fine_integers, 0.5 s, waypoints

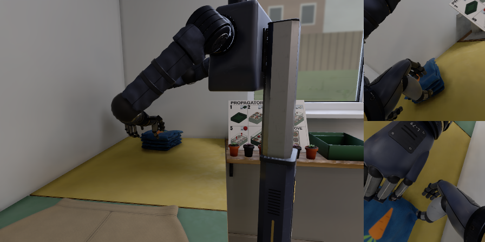R 607 -67 916, 7 -50 -86, -12 86 -50, 46, tips 15 16 124, 21 77 125, 4 77 125, -12 78 122, -28 79 109. L 483 -86 916, 6 -48 -87, -12 86 -49, 46, tips 15 -16 124, 21 -77 125, 4 -77 125, -12 -78 122, -28 -80 109. Base. Camera -203 848 1183, 50 -85 -17, -86 -50 -2
60656,-6748,91574,-2073,29896,-8094,4557,1506,1645,12448,2103,7715,12498,401,7688,12491,-1232,7782,12189,-2777,7948,10941,48290,-8580,91630,-2029,30045,-7845,4595,1494,-1640,12442,2077,-7738,12534,376,-7731,12543,-1220,-7757,12164,-2792,-7963,10940,0,0,0

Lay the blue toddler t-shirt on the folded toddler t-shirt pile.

58972,-3726,100976,-2068,30146,-7456,4543,1508,1539,12448,2101,7818,12497,403,7792,12489,-1230,7889,12189,-2774,8058,10940,46477,-5386,100963,-2088,30273,-7213,4574,1503,-1615,12443,2074,-7745,12531,380,-7738,12539,-1216,-7729,12163,-2787,-7982,10938,1,0,1
